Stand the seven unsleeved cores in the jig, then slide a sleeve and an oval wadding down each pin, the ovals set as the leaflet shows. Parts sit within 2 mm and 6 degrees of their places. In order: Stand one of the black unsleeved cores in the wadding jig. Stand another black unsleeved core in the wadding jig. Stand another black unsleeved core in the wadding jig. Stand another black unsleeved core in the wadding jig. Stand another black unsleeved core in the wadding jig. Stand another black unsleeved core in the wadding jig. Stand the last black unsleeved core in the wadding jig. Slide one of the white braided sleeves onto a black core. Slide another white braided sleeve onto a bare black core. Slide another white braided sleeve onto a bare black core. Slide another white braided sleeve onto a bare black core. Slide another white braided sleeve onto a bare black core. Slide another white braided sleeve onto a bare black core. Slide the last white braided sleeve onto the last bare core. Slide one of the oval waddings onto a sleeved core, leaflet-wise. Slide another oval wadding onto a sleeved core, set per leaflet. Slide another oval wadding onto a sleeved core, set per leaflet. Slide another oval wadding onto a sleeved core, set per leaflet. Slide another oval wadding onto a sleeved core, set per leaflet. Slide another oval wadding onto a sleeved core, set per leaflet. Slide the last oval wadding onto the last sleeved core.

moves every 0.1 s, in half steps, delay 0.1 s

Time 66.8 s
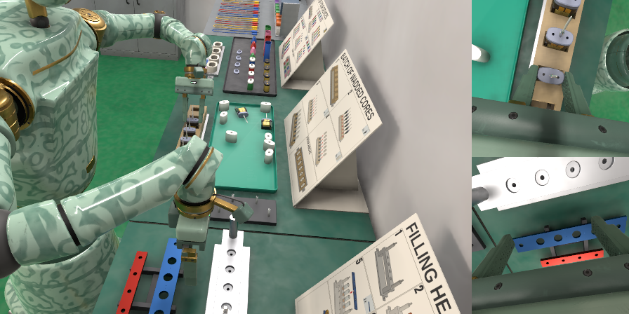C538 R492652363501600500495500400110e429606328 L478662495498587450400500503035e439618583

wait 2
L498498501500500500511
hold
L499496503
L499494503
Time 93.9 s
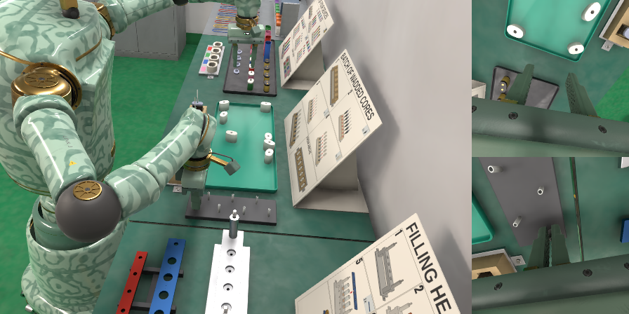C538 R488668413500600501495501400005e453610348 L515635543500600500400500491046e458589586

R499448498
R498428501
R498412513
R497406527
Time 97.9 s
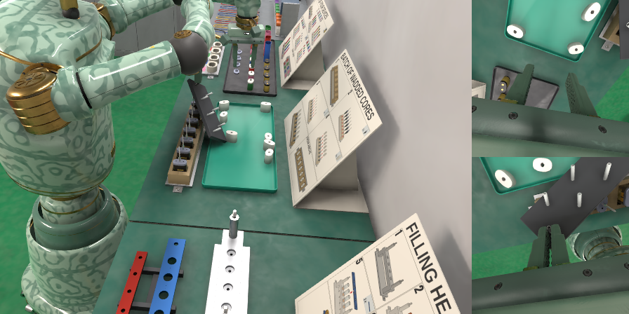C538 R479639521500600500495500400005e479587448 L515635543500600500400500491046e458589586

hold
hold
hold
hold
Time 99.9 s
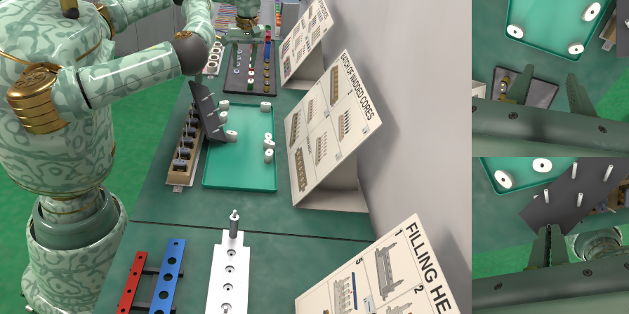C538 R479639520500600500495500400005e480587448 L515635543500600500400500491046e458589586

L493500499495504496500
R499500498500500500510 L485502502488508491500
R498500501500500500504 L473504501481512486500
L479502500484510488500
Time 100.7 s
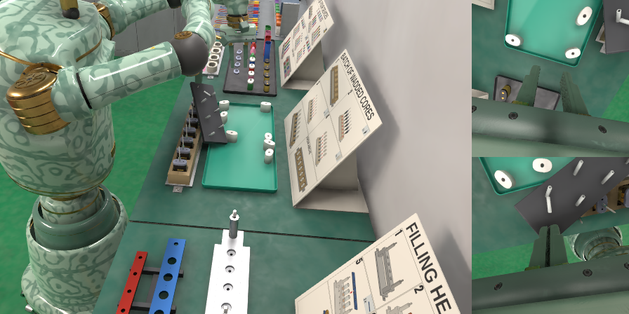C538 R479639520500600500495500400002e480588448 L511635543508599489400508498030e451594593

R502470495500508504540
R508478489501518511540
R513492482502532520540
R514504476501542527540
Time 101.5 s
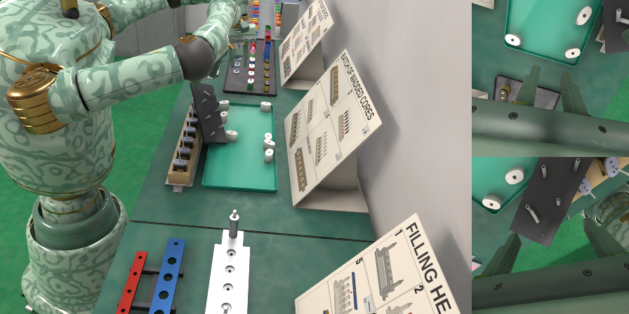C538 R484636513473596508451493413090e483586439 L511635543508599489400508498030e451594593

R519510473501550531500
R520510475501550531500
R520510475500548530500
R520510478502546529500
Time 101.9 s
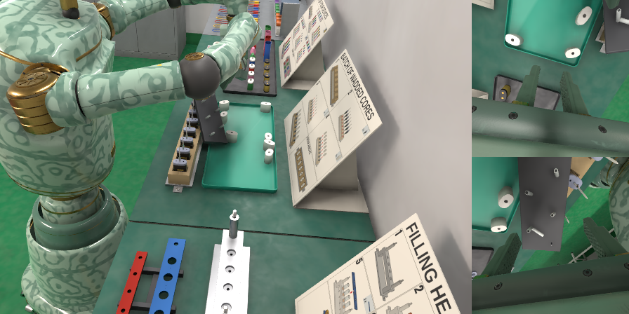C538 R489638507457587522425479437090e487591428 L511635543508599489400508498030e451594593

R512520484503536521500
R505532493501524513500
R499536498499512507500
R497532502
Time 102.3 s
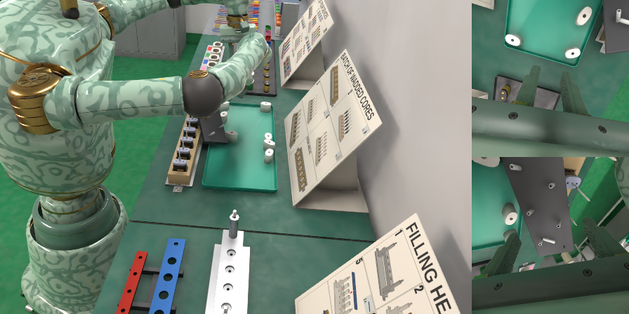C538 R492644504451580534416468456090e489597420 L511635543508599489400508498030e451594593

R497518502
hold
hold
hold
hold
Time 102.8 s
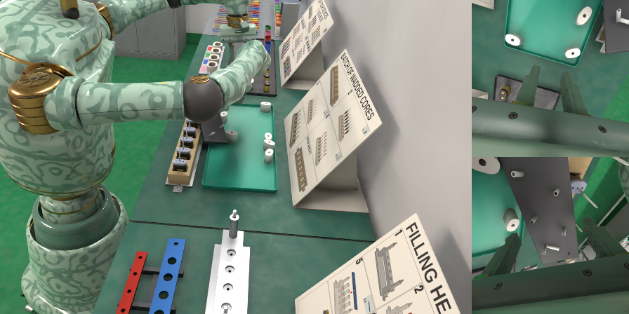C538 R492647505451580534416467457090e489600419 L511635543508599489400508498030e451594593

hold
R497498499
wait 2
R495506503
R490514506
R486520508
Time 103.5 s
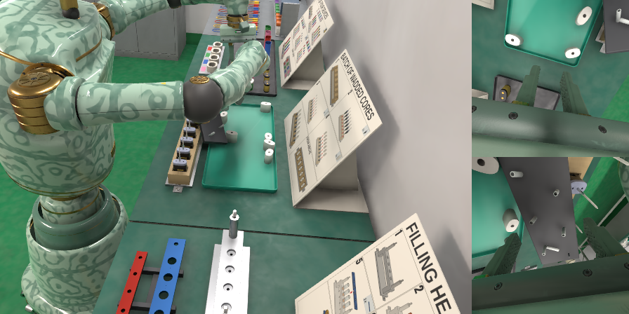C538 R491648505451580534416467457090e489600419 L511635543508599489400508498030e451594593

R486522508
R487522509
R486520508
R488516507
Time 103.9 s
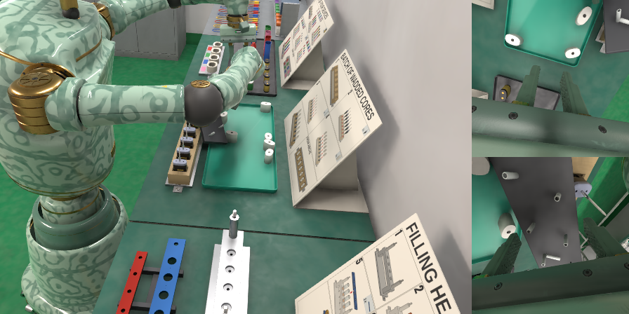C538 R488653507451580534416467457090e489603420 L511635543508599489400508498030e451594593

R491510505
R495504503
hold
hold
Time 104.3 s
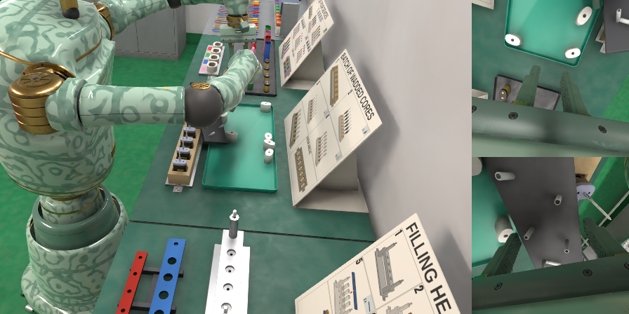C538 R487655508451580534416467457090e489604421 L511635543508599489400508498030e451594593

R497500499500500500494
hold
hold
R500498500
R500498500500502500494
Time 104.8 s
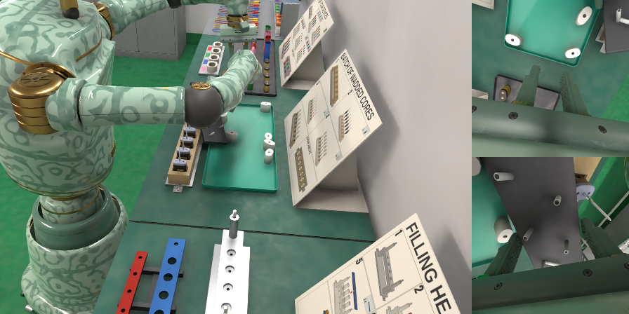C538 R486655508451580534416467457084e489604421 L511635543508599489400508498030e451594593

hold
hold
R498498501500500500490
R498498501500500500490
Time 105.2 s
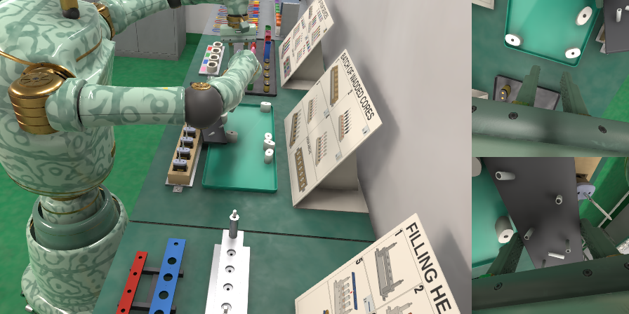C538 R487655508451580535416467457080e489604421 L511635543508599489400508498030e451594593

R498498501500500500490
hold
hold
hold
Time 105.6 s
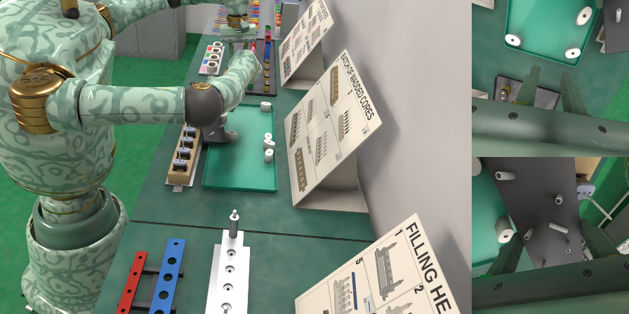C538 R487655508451580534416467457079e489604421 L511635543508599489400508498030e451594593

hold
R499492498498500497500
R499484498496500493500
R500478500494502490500
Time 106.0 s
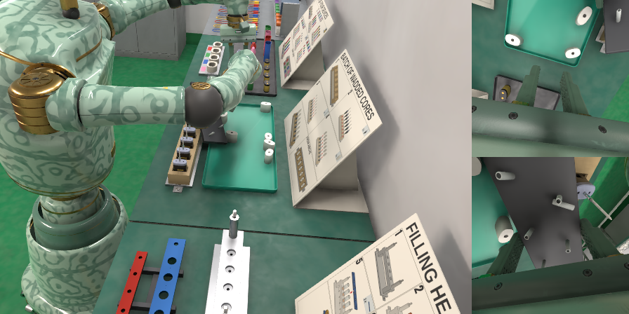C538 R487655508452581534415468457079e489604421 L511636543508599489400508498030e451594593

R500478500493502488500
R501478497492502486500
R501480497490502485500
R501482497489500483500
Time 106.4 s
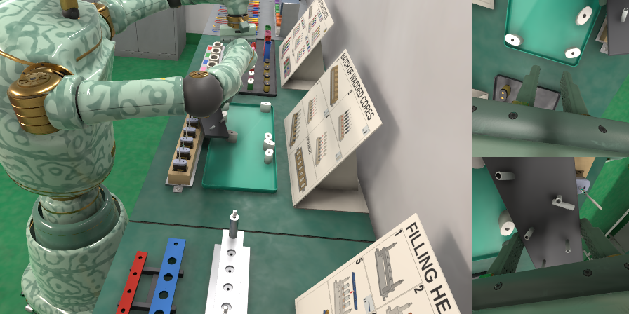C538 R487651508460586531412473460079e489597422 L511635543508599489400508498030e451594593

R502482499488500482500
R502480499489502483500e488446516
R502480499490502483500e483434519
R502480499490502483500e478430522
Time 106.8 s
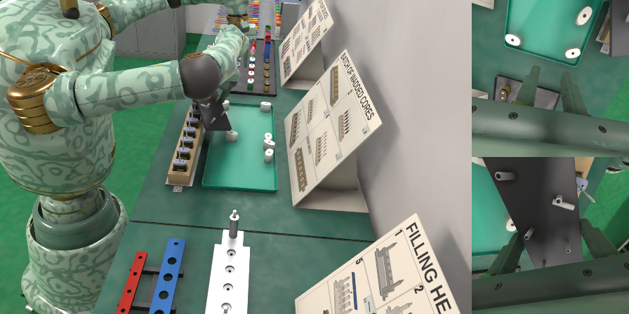C538 R487647508472593523409481463079e487588425 L511636543508599489400508498030e451594593

R501480497489502483500e474432523
R503480496489502483500e473442526
R503480496490502483500e470442524
R502480495490502483500e469446522
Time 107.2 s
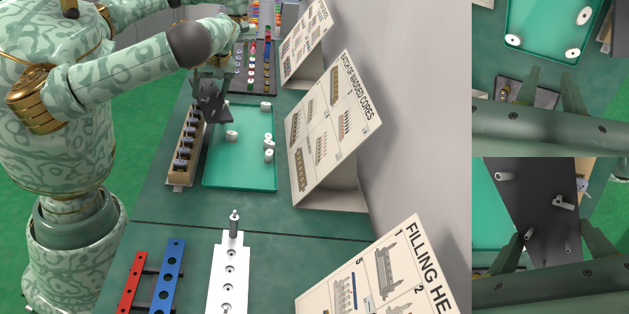C538 R488644507484598516407490466079e482574430 L511635543508599489400508498030e451594593

R503480489489498483500e470454516
R505486468491490489500e484468495
R508492445496482493500
R512496431498476497500
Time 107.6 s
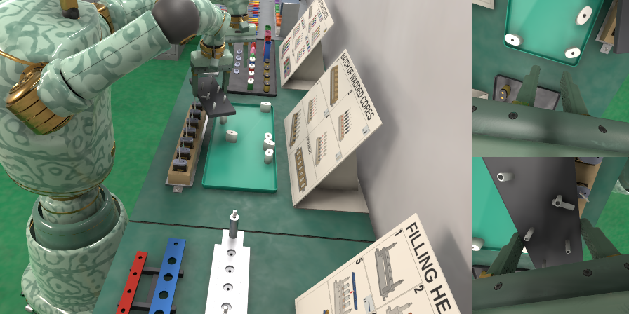C538 R489641504496600508407499463079e476564432 L511636543508599489400508498030e451594593

R511498430497474499500
R510500431498474501500
R509500429498474501500
R510500428500474500500
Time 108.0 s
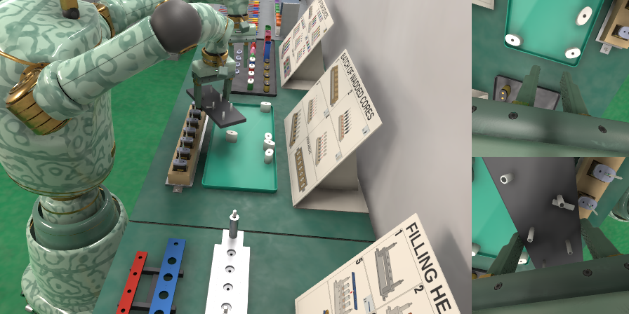C538 R492641489496600507416500447079e478564418 L511635543508599489400508498030e451594593

R510498428500474500500
R510498428498472501500
R511500430498472501500
R511500430498474501500
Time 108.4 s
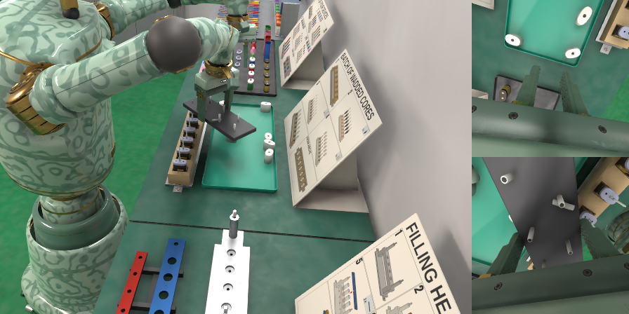C538 R494641473495600506428501430079e479566403 L511635543508599489400508498030e451594593

R511500430498474501500
R510500428500474500500
R509500429500474500500
R509498429498474501500
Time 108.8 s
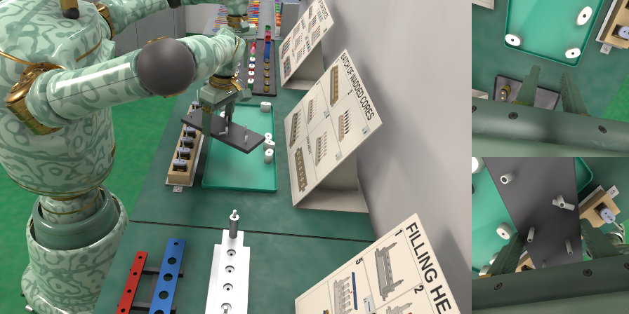C538 R497642458494600505444501417079e477571388 L511635543508599489400508498030e451594593

R511498430497474499500
R511500430499474498500
R511500430500474500500
R513500429498474501500
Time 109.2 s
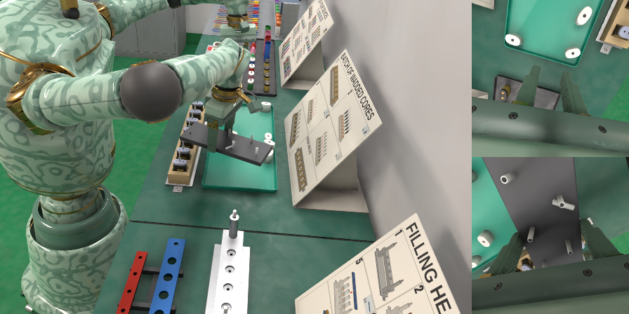C538 R500642443494600503461501408079e473575376 L511635543508599489400508498030e451594593

R513502429498474501500
R511510430500474500500
R511520432499476498500
R508534445497480499500
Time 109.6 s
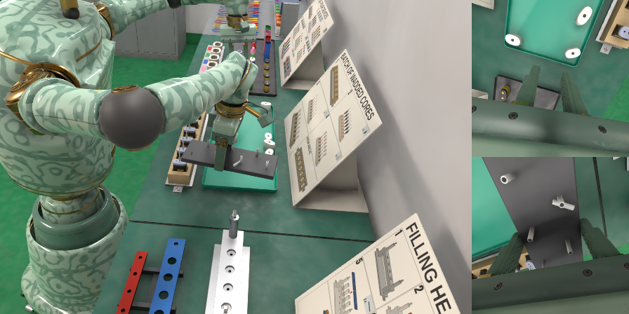C538 R503644427493600502481501402079e468580365 L511635543508599489400508498030e451594593

R507542459497484499500
R503550473500490500500
R502552483500494500500
R500554491
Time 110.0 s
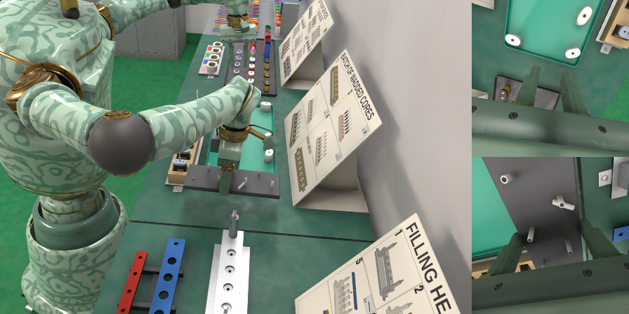C538 R505653417492600500493500400079e465588360 L511635543508599489400508498030e451594593

R499552498
R498544501
R498532501
R497516499
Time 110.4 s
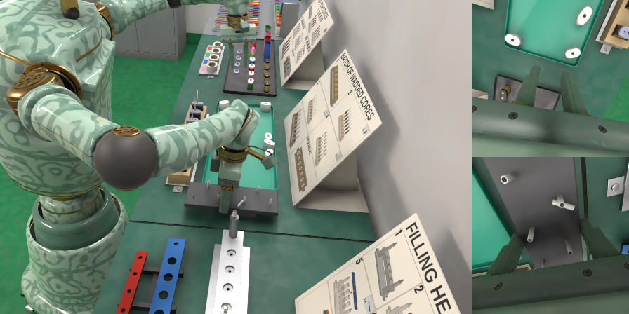C538 R505665416492600500494500400079e466594360 L511635543508599489400508498030e451594593

hold
hold
hold
R500506500
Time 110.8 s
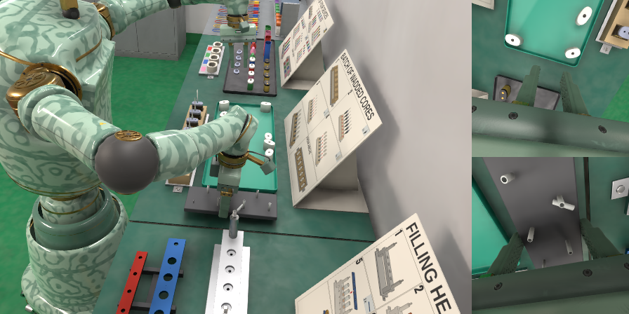C538 R505667416493600500494500400079e467595359 L511635543508599489400508498030e451594593

R503516501499498498500
R503520501
R502518499
R500514500
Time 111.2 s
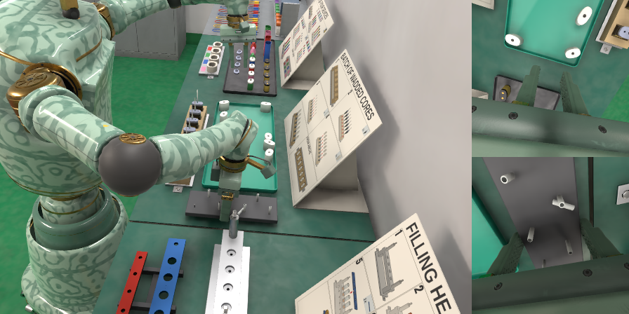C538 R505671416493600500495499400079e467596360 L511635543508599489400508498030e451594593

R498508501
R498502501
hold
hold
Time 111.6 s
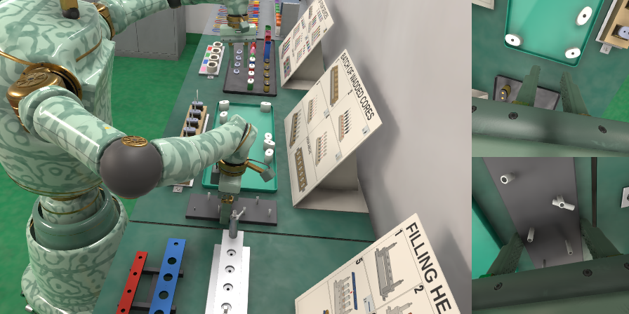C538 R505673416494600500495500400079e468598360 L511635543508599489400508498030e451594593

R499498498
hold
R500498500500500500500
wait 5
R497496499500500500511
R497498499
hold
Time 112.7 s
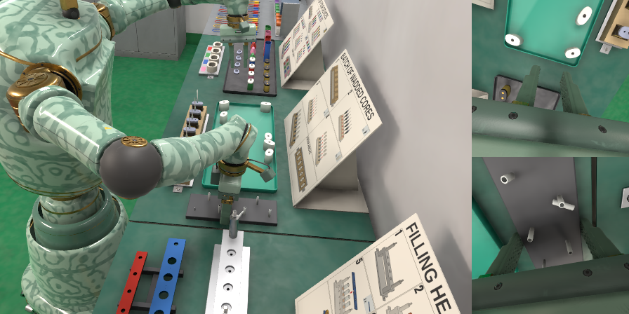C538 R505673416494600500495500400090e468598360 L511635543508599489400508498030e451594593

R500498500
R500496500
R500490500
R498482501
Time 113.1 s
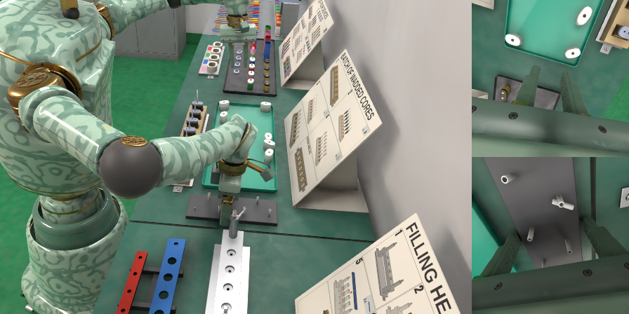C538 R505673416494600500495499400090e467598360 L511635543508599489400508498030e451594593

R498466501
R498448501498500501460
R493444504500500500460
R486454508501500497460
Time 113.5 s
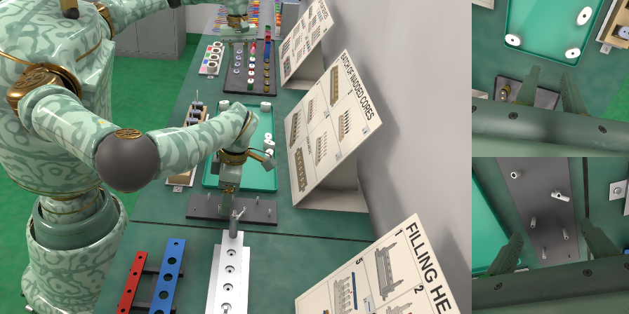C538 R505664416494600499495499400066e467594360 L511635543508599489400508498030e451594593

R474472515500500496466
R459490525499500494500
R459498525501500493500
R469500517
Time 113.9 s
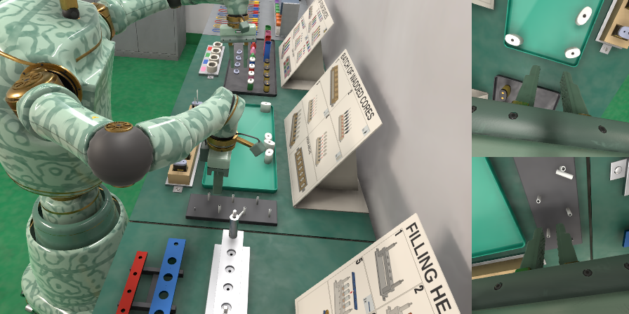C538 R499659420498600499495499400018e465591359 L511635543508599489400508498030e451594593

R483500510501500497500
hold
R498500501
hold
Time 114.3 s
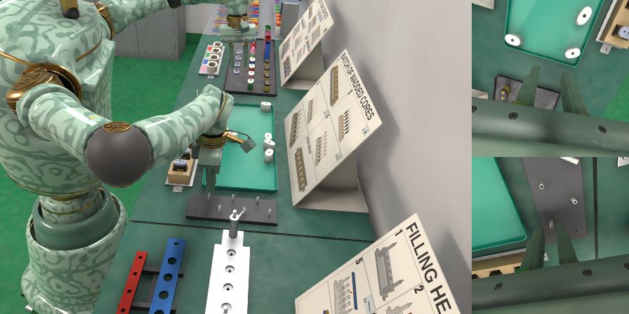C538 R496660422500600500495500400018e464590358 L511635543508599489400508498030e451594593

hold
R499504498
R499512498
R499524498
R499534498
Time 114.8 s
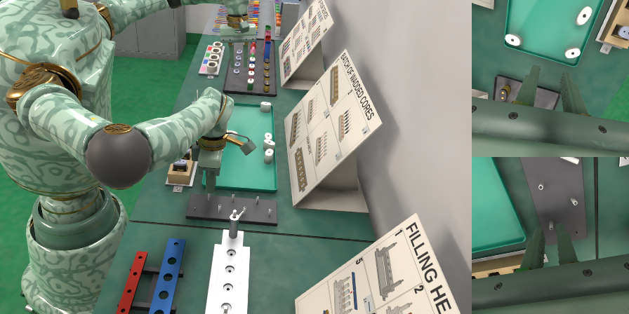C538 R496662422500600500495500400018e464591358 L511635543508599489400508498030e451594593

R499532498
R499524498
R500514500
hold
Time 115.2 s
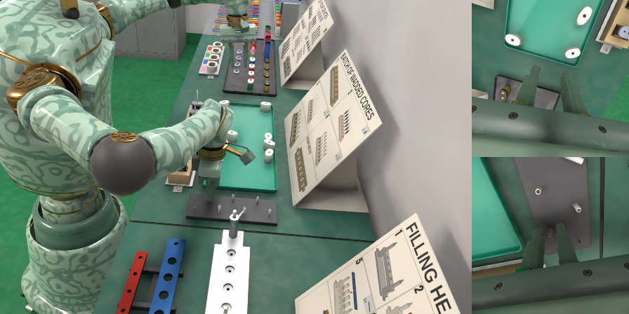C538 R496668422500600500495500400018e465595358 L511635543508599489400508498030e451594593

hold
R497498499500500500489
hold
hold
R500498500500500500497
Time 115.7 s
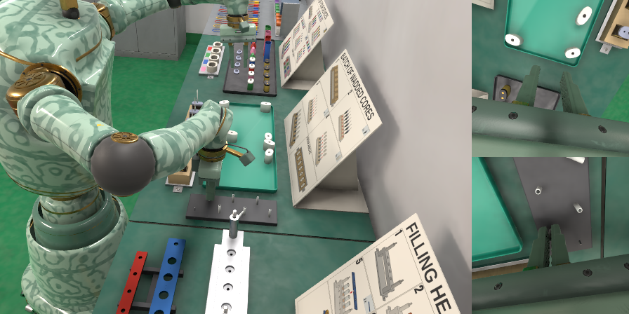C538 R496668422500600500495500400005e465595358 L511635543508599489400508498030e451594593

hold
hold
R500498500500500500509
R500492500
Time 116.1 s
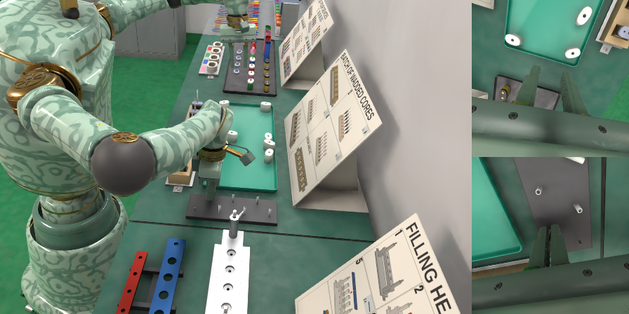C538 R496668422500600500495500400004e465595358 L511635543508599489400508498030e451594593

R498484501
R497480499
R499480498
R500488500
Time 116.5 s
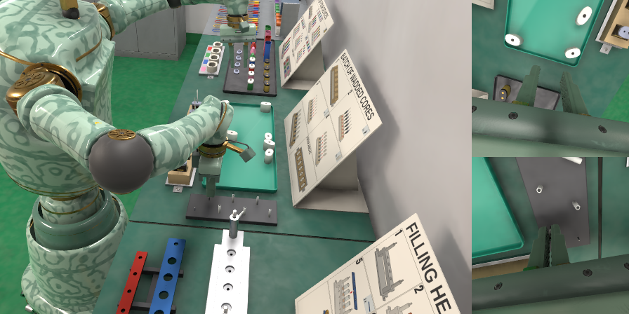C538 R496665422500600500495500400005e465594358 L511635543508599489400508498030e451594593

hold
hold
hold
R498486501
R498468501
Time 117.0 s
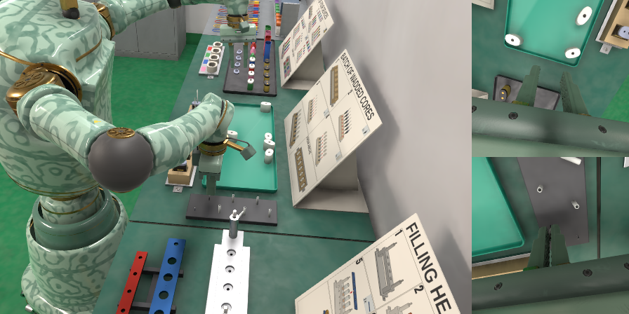C538 R496664422500600500495500400005e465593358 L511635543508599489400508498030e451594593

R499442503
R498422508
R495414528
R491418550
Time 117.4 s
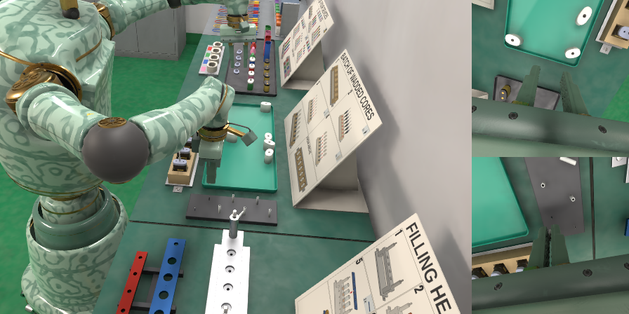C538 R496653423500600500495500400005e464587358 L511635543508599489400508498030e451594593

R489442575
R485466593
R483486601
R482496604
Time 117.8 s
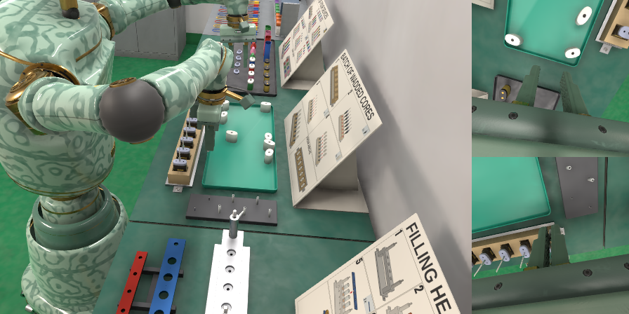C538 R493640438499600499495499400005e470576370 L511635543508599489400508498030e451594593

R480500605502502499500
R482500604
R483500605502500499500
R483502605
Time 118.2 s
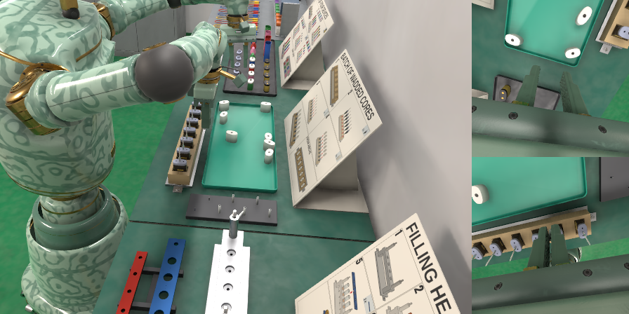C538 R489639460500600499494499400005e478571390 L511635543508599489400508498030e451594593

R481502606
R483500605502500499500
R483500605
R483500605
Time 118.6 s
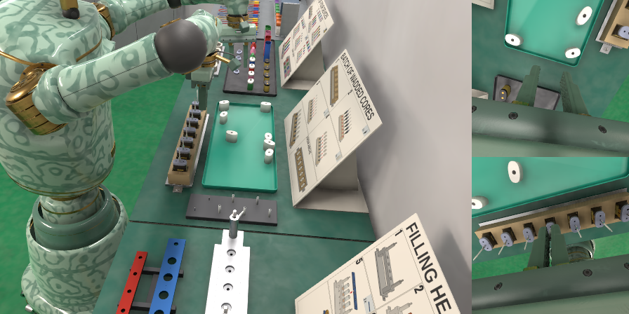C538 R485639483499600499495499400005e481569413 L511635543508599489400508498030e451594593

R483500605
R482500604
R484502598
R485502588e481528581
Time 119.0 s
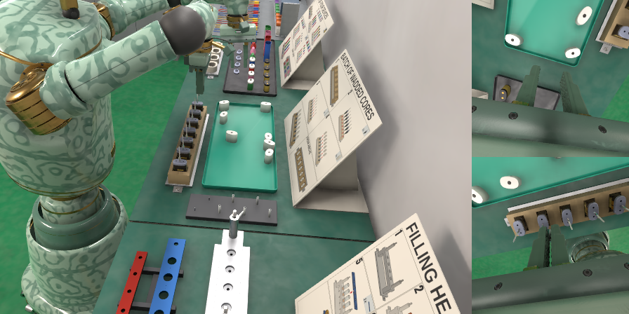C538 R481639506499600498495498400005e478570436 L511635543508599489400508498030e451594593

R490500565e491536558
R494500540e495526532
R498500517
hold
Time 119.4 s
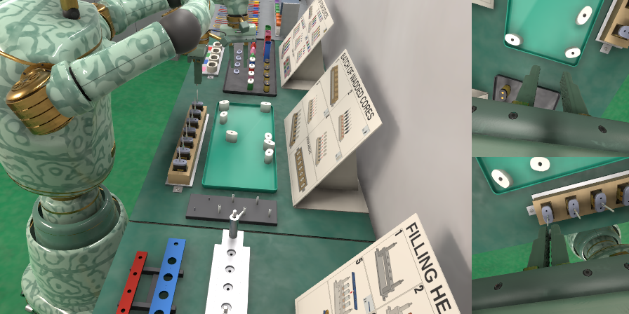C538 R479639521499600499495499400005e475576449 L511635543508599489400508498030e451594593

R500500500
hold
hold
R499510498
